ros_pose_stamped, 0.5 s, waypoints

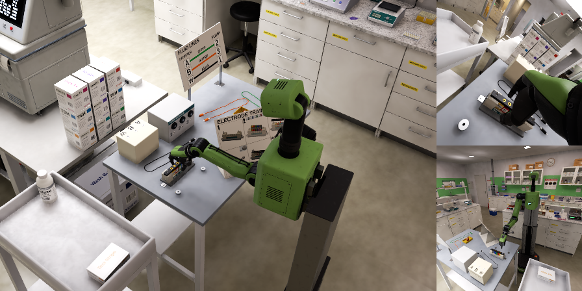R 616 -237 1004, 10 -6 -99, 99 -12 11, 27, tips 14 18 125, 15 75 126, 6 44 73, -10 41 64. Base. Camera -228 1077 2586, 32 -66 -68, -88 -46 3
pose: {position: {x: 0.6162, y: -0.2370, z: 1.0040}, orientation: {x: 0.748, y: 0.661, z: 0.018, w: 0.059}}
gripper: {position: 0.0266}
thumb: {thumb_x: 0.0145, thumb_y: 0.0181, thumb_z: 0.1245}
index: {index_x: 0.0155, index_y: 0.0755, index_z: 0.1258}
middle: {middle_x: 0.0059, middle_y: 0.0439, middle_z: 0.0728}
ring: {ring_x: -0.0098, ring_y: 0.0406, ring_z: 0.0644}
base: {forward: 0.0000, left: 0.0000, turn_left: 0.000}

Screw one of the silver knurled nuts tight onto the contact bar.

pose: {position: {x: 0.5819, y: -0.1813, z: 0.9352}, orientation: {x: 0.728, y: 0.686, z: -0.001, w: 0.002}}
gripper: {position: 0.0270}
thumb: {thumb_x: 0.0146, thumb_y: 0.0178, thumb_z: 0.1245}
index: {index_x: 0.0155, index_y: 0.0754, index_z: 0.1258}
middle: {middle_x: 0.0059, middle_y: 0.0440, middle_z: 0.0736}
ring: {ring_x: -0.0099, ring_y: 0.0404, ring_z: 0.0660}
